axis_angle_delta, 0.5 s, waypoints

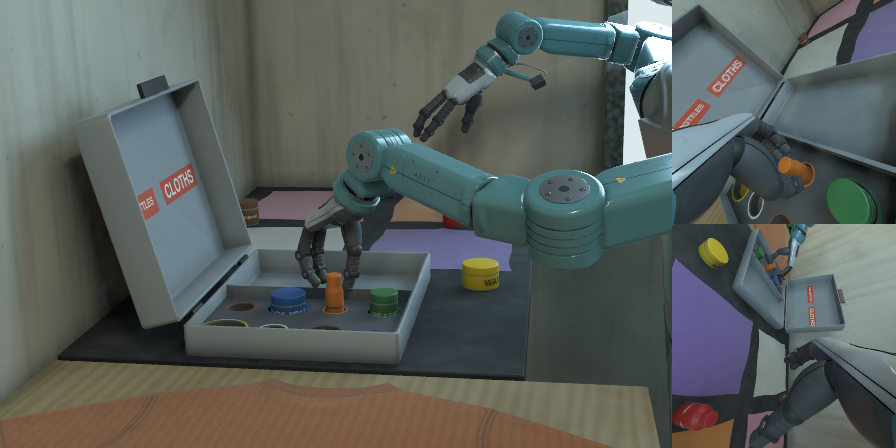R 445 -460 196, 34 -36 -87, 77 64 4, 96, tips 15 -12 123, 21 106 124, 4 106 125. L 669 25 73, 0 0 -100, -73 69 0, 36, tips 15 -21 124, 21 -72 125, 4 -72 126. Base. Camera 691 1489 540, -2 -97 -25, -100 3 -3

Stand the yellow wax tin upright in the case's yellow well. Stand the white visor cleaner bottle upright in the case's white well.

right position: -7.5 -2.5 -2.5; rotation: 0.59 0.32 -0.74 34.3; thumb: 0.0 0.0 0.0
left position: 0.0 0.0 0.0; gripper: 3.7; thumb: 0.0 0.0 0.0; index: 0.0 0.0 0.0; middle: 0.0 0.0 0.0
